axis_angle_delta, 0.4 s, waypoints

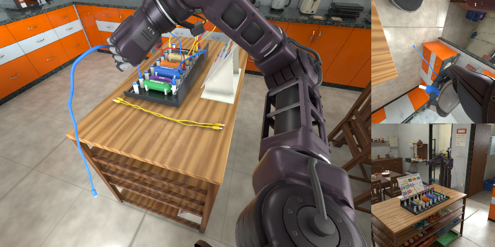R 478 -186 453, 91 18 -37, -36 78 -51, 2, tips 11 28 90, 16 48 92, 6 38 53, -8 35 47, -18 35 43. Base. Head -41 46. Camera 111 -56 609, 53 -46 -72, -65 -76 0

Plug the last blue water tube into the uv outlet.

position: 0.7 -1.0 2.4; rotation: -0.53 -0.65 0.54 2.6; gripper: 0.0; thumb: 0.5 1.9 -1.2; index: 0.3 -2.0 -1.4; middle: 0.0 0.0 0.0; ring: 0.0 -0.1 0.1; little: 0.0 0.0 0.0
base: 0.0 0.0 0.0
head: 0.1 0.0
